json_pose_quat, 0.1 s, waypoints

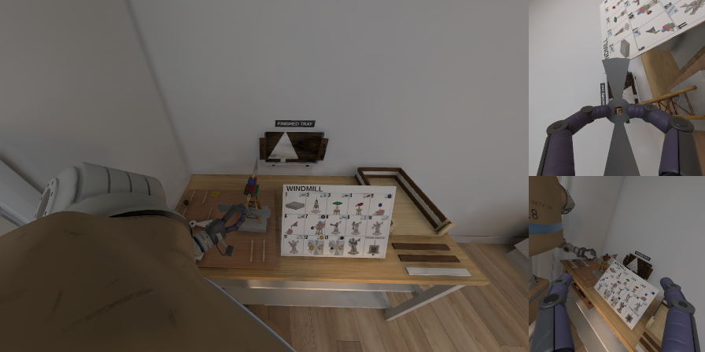R 382 -261 456, 5 100 -7, 96 -3 30, 126, tips 0 -74 146, 0 74 147. L 277 389 233, 100 5 -3, -4 8 -100, 19, tips 0 20 131, 0 -16 131. Base. Head 48 41. Camera 70 61 724, 51 56 -66, 74 -67 0
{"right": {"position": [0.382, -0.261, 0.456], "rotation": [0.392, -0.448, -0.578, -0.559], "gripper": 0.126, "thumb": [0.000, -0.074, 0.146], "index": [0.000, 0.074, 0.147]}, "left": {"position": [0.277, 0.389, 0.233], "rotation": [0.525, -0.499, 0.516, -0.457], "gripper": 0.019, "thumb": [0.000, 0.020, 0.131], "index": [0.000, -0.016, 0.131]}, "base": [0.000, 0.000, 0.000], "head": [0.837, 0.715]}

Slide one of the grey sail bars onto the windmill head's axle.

{"right": {"position": [0.382, -0.260, 0.456], "rotation": [0.391, -0.448, -0.578, -0.559]}, "left": {"position": [0.287, 0.395, 0.232], "rotation": [0.521, -0.501, 0.508, -0.468], "gripper": 0.005, "thumb": [0.000, 0.013, 0.127], "index": [0.000, -0.006, 0.126]}, "head": [0.825, 0.713]}
